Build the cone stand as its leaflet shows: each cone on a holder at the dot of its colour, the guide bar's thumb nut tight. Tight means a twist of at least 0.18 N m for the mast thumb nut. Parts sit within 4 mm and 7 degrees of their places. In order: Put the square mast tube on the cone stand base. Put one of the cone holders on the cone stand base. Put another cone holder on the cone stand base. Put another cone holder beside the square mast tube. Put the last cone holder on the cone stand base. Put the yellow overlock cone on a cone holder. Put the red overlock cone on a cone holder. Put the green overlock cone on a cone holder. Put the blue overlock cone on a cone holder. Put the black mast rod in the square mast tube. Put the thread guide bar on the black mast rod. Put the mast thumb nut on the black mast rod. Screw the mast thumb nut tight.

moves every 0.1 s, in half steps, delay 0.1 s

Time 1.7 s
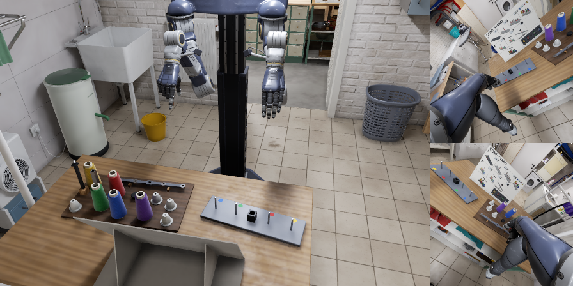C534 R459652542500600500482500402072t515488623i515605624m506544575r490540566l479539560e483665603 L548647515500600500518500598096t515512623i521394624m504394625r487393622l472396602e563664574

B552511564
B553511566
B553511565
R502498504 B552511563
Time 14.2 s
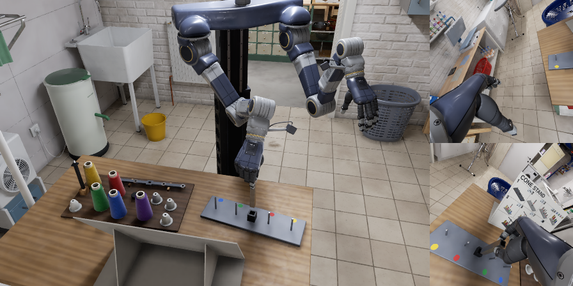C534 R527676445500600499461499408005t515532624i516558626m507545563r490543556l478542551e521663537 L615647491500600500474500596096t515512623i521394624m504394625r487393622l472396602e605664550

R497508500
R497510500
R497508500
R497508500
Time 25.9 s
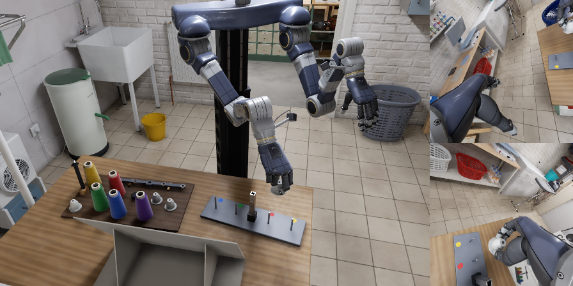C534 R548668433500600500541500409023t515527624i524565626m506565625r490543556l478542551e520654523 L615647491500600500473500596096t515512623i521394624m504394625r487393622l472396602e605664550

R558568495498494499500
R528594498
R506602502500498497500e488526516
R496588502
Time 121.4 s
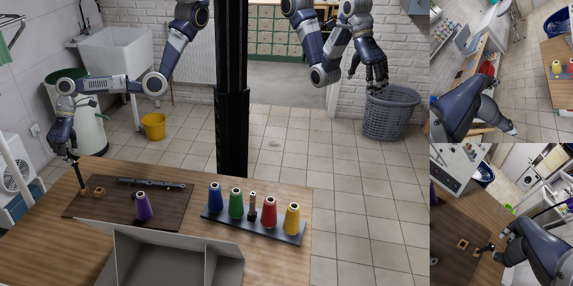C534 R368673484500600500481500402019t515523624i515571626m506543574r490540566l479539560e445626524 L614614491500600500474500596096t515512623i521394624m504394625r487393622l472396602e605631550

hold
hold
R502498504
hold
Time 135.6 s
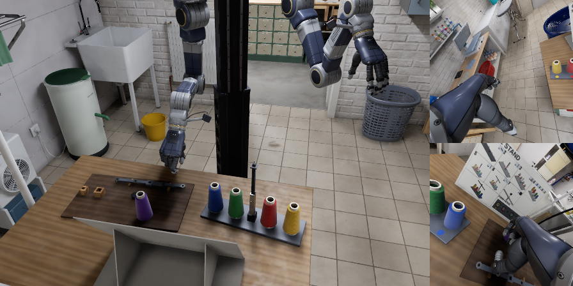C534 R462686477499600499476499403022t516521606i517572607m507543574r490540565l478539559e475649578 L615614491500600500474500596096t515512623i521394624m504394625r487393622l472396602e605631550

R409548543500496500500t501500500i500501500e477490535
R409550543500496500500l501500500
R412554543500494500500i500501500
R418556542500494500500
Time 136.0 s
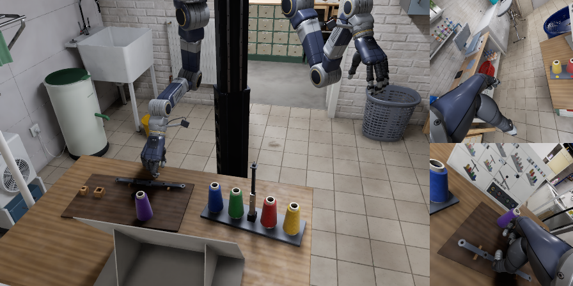C534 R443697486500600499479499402022t517521606i517573607m507543574r490540566l479539560e470647586 L615614491500600500474500596096t515512623i521394624m504394625r487393622l472396602e605631550

R439552533
R461544519499498502500
R483526510
hold
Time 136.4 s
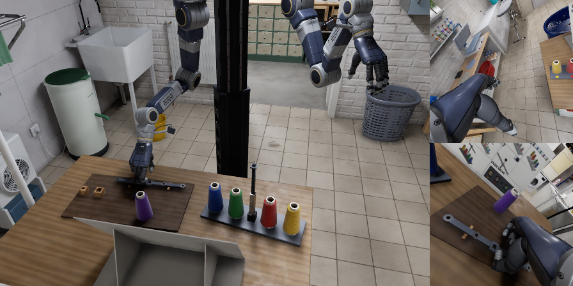C534 R431708492500600499482499402022t517522606i517573607m507543574r490540566l479539559e468647587 L615614491500600500474500596096t515512623i521394624m504394625r487393622l472396602e605631550

R500498503
hold
R500502503
R502516501
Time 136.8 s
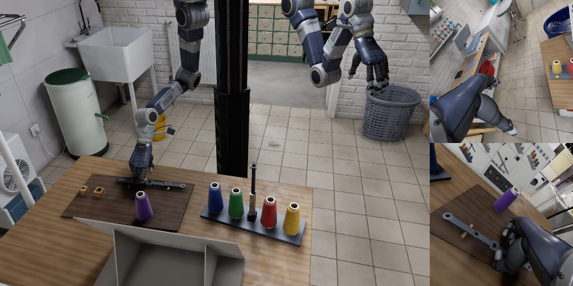C534 R431708492499600499482499402022t517522606i517573607m507543574r490540566l479539559e468647587 L615614491500600500473500596096t515512623i521394624m504394625r487393622l472396602e605631550

R502530501498500499500
R502532501
R502526501
R502520501
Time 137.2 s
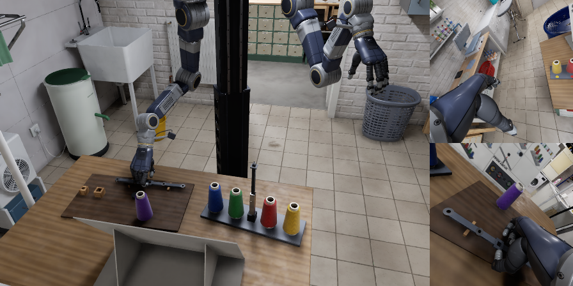C534 R431714492500600499482499402022t517522606i517573607m507543574r490540566l479539559e468647586 L615614491500600500474500596096t515512623i521394624m504394625r487393622l472396602e605631550

R502512501
R500506503
hold
hold
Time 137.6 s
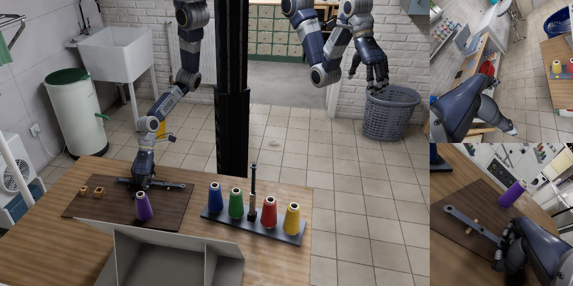C534 R431717492500600499482499402022t517522606i517573607m507543574r490540566l479539559e469647585 L615614491500600500474500596096t515512623i521394624m504394625r487393622l472396602e605631550

Rt500504500i500496500
Rt500505500i500495500
Ri501495500
Ri501495500
Ri500495500
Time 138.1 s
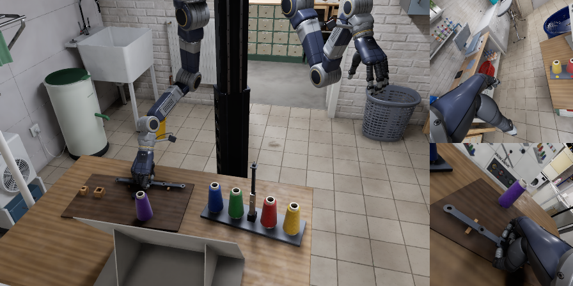C534 R431717492500600499482499402014t517526606i517567607m507543574r490540566l479539559e469647585 L615614491500600500473500596096t515512623i521394624m504394625r487393622l472396602e605631550

Rt500502500i500495500
Rt500503500i500495500
Rt500499500i500499500
Rt500501499i500498498m499500499r500500499l500500499
Rt501504498i501496497m500500497r500500497l500500497
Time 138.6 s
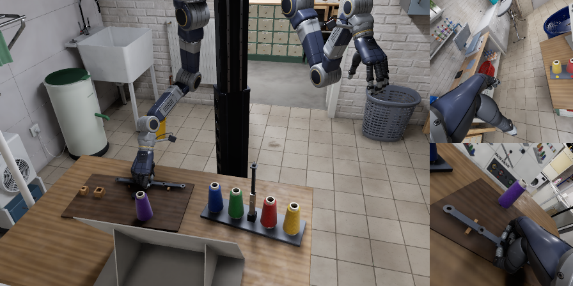C534 R431717492500600499482499402011t517527606i518563608m507543574r490540566l479539559e469647585 L615614491500600500473500596096t515512623i521394624m504394625r487393622l472396602e605631550

hold
Rt500505498i501495498m500500497r500500497l501500497
Rt500504499i501494498m500500497r500500497l501501498
Rm500500497l501501498
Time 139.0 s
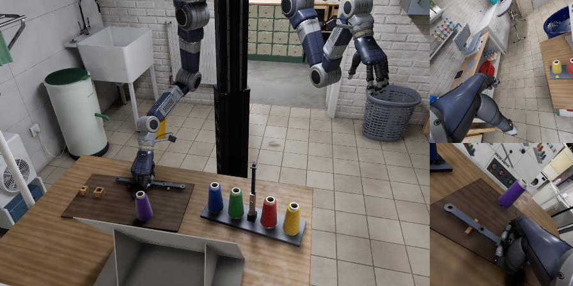C534 R431717492500600499482499402010t518529606i518564607m507543571r490540563l479539556e469647585 L615614491500600500474500596096t515512623i521394624m504394625r487393622l472396602e605631550

Rm500500497r500500497l500500498
hold
Rm500500497r500501497l500500498
hold
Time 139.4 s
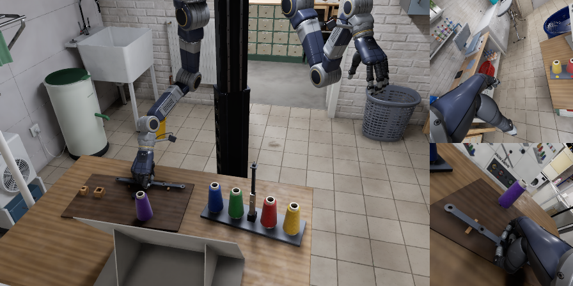C534 R431717492500600499482499402010t518529607i518564608m506543567r490540559l479540554e469647585 L615614491500600500474500596096t515512623i521394624m504394625r487393622l472396602e605631550

hold
R502478501m500501498r500501498l500501499
R506452499
R520428492500502500500
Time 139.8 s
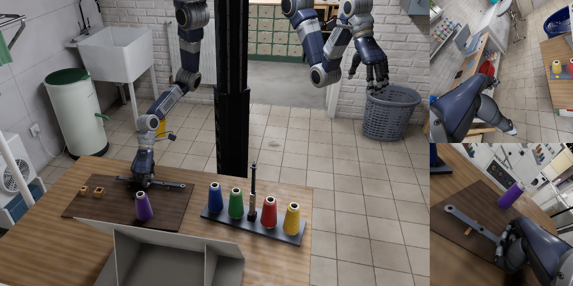C534 R431714492500600499482499402010t518529607i518564608m507544564r490541557l478541552e468647586 L615614491500600500473500596096t515512623i521394624m504394625r487393622l472396602e605631550

R539416484500504500500m500501499r499501499l500501499
R558418475501504498500
R571426470501504498500
R575430468500506500500
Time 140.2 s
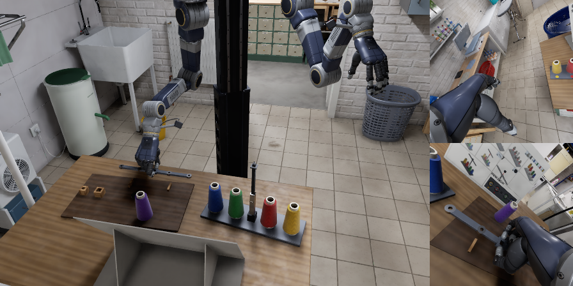C534 R441697487500600499480499402011t518529607i518563608m506545563r490542556l478542551e470647587 L615614491500600500473500596096t515512623i521394624m504394625r487393622l472396602e605631550

R575432468
R576432466500504500500
R576434466501504498500
R576434466501504498500
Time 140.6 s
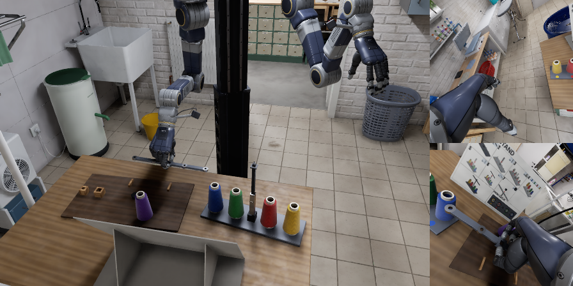C534 R457682479499600499476499403011t518529607i518563608m506545563r489542556l478542551e473649582 L615614491500600500473500596096t515512623i521394624m504394625r487393622l472396602e605631550

R576432466500504500500
R576432466500504500500
R575434468500504500500
R573434467500506500500
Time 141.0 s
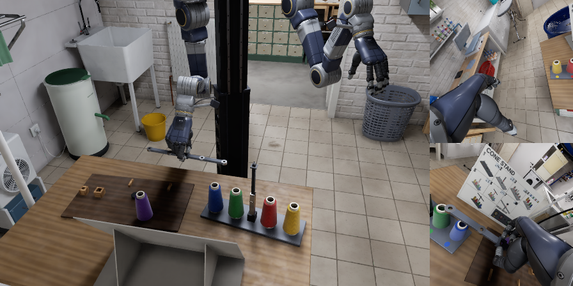C534 R474667471500600499473499404011t518529607i518563608m506545563r489542556l478542551e482650569 L615614491500600500473500596096t515512623i521394624m504394625r487393622l472396602e605631550

R573434467e576484426
R575434468501504498500
R576434466501504498500
R575432465500504500500
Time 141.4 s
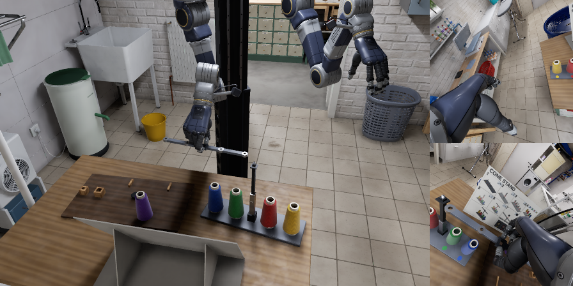C534 R490653463500600499469499405011t518529607i518563608m506545563r489542556l478542551e496647554 L615614491500600500473500596096t515512623i521394624m504394625r487393622l472396602e605631550

R575432468500504500500
R575434468500504500500
R573434467500504500500t499504497r500501500
R577438465500504500500
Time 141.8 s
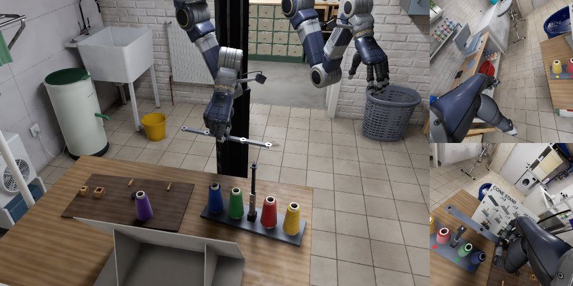C534 R507639455500600500466500406011t518529607i518563608m506545563r489542556l478542551e510639541 L615614491500600500473500596096t515512623i521394624m504394625r487393622l472396602e605631550

R580452464500504500500
R573492467500506500500
R563534471
R536572484498502499500
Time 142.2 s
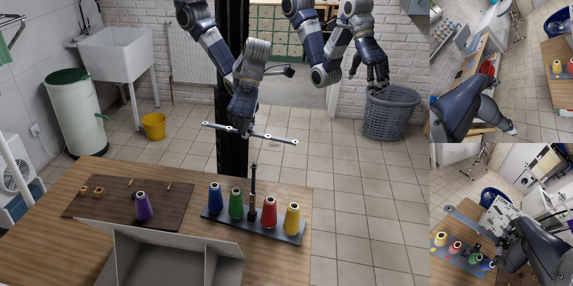C534 R524633447500600500462500407011t517529607i518564608m506545563r490543556l478542551e520629533 L615614491500600500473500596096t515512623i521394624m504394625r487393622l472396602e605631550

R510590497498502499500
R496582502
R496560502
R498532503
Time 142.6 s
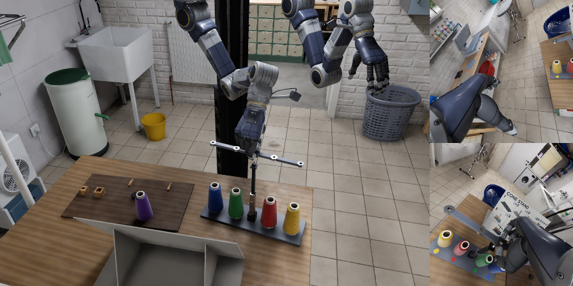C534 R527650445500600500461500408011t517529607i518564608m506545563r490543556l478542551e517633537 L615614491500600500474500596096t515512623i521394624m504394625r487393622l472396602e605631550

R498510503
hold
hold
hold
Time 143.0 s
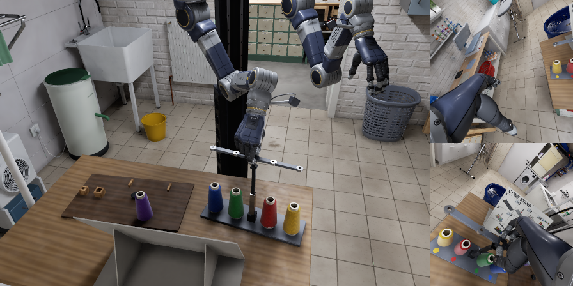C534 R527653445500600500461500408011t517529607i518564608m506545563r490543556l478542551e515635538 L615614491500600500473500596096t515512623i521394624m504394625r487393622l472396602e605631550

R499502502
R499506502498500499500
R497506500
R496506502
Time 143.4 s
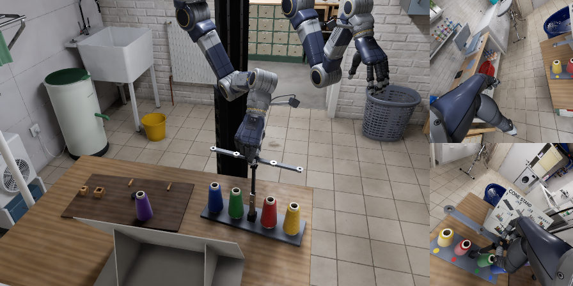C534 R527654445500600499461499408011t517529607i518564608m506545563r490543556l478542551e515635539 L615614491500600500474500596096t515512623i521394624m504394625r487393622l472396602e605631550

R498506503
R499506502
R499508502
R498508503
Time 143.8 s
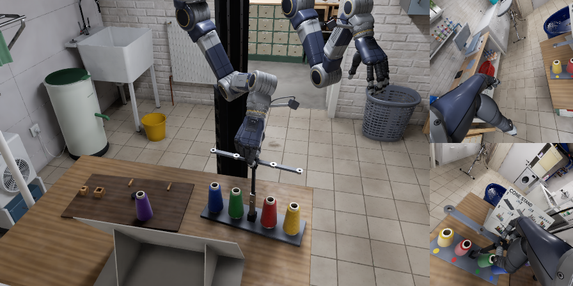C534 R527656445500600499461499408011t517529607i518564608m506545563r490543556l478542551e514636539 L615614491500600500474500596096t515512623i521394624m504394625r487393622l472396602e605631550

R498506503
R498506503
R499508502
R499508502
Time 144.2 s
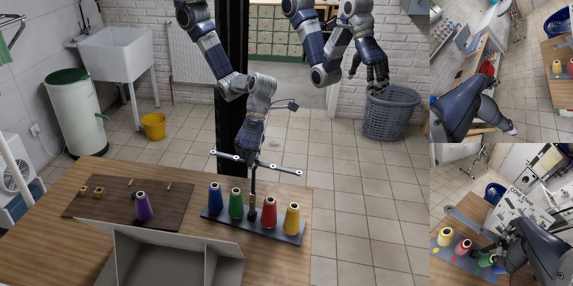C534 R527658445500600499461499408011t517529607i518564608m506545563r490543556l478542551e514636540 L615614491500600500474500596096t515512623i521394624m504394625r487393622l472396602e605631550

R499506502
R498506503t500503498i501495498
Rt500501499i500498499
Rt500499500i500501500
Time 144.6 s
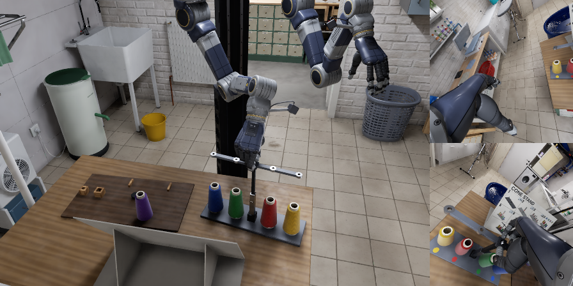C534 R527659445500600499461499408011t517529607i518564608m506545563r490543556l478542551e513637540 L615614491500600500474500596096t515512623i521394624m504394625r487393622l472396602e605631550

R497498500t500497500i500502500
Rt500496501i500503500
Rt499495501i499504499
Rt499495500i499507500m500499505r500498503l501498502
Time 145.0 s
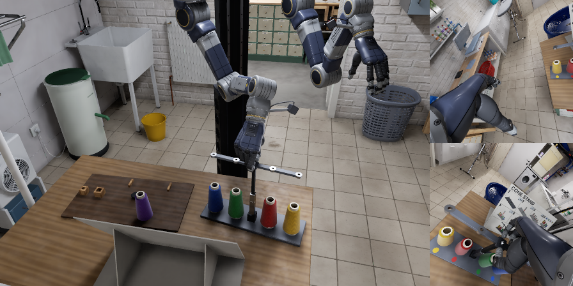C534 R527659445500600499461499408015t517526607i518567608m506545563r490543556l478542551e513637540 L615614491500600500474500596096t515512623i521394624m504394625r487393622l472396602e605631550

Ri499505500m500499506r500499503l500499503
Rt500498499m500500506r500498507l501498506
R498496503m500500506r500500504l500499503
R498482503500498500500m500499505r500500502l501498503
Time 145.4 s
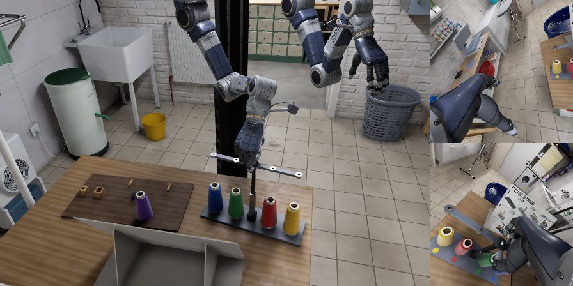C534 R527659445500600499461499408022t517521606i517572608m506544569r490541561l478540556e513637540 L615614491500600500474500596096t515512623i521394624m504394625r487393622l472396602e605631550

R499466502m500499504r500500502l501499503
R499458502e518484489
R498460503r500500502
R498476503r500500502
